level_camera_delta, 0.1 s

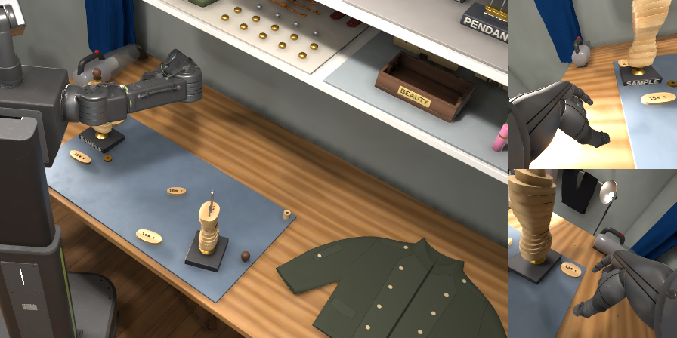R -236 1422 1813, -15 97 -19, -78 0 62, 45, tips 13 0 105, 13 78 106, 6 36 62, -8 34 55, -18 33 50. L -655 1486 1621, 48 87 -10, -20 0 -98, 39, tips 12 -4 104, 12 -74 106, 5 -37 63, -8 -34 55, -18 -33 50. Base. Camera 1596, 8 70 71, 99 -11 0

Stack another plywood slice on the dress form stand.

R500500500500500500499t500500500i500500500m500501499r500500499l500500500 L500500500500500500501t500501500i500500500m500500500r500500500l501500500 B509517538
